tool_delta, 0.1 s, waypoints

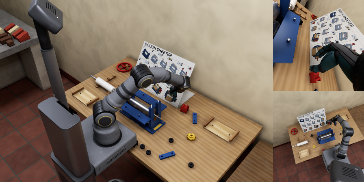R 185 1089 1253, -3 100 -1, -18 1 98, 41, tips 13 12 105, 17 66 106, 3 66 105. Base. Camera 2015, -2 64 77, 100 3 0

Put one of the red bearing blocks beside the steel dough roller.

R453498523498498560501t500500500i500500500m500500500 B500501500
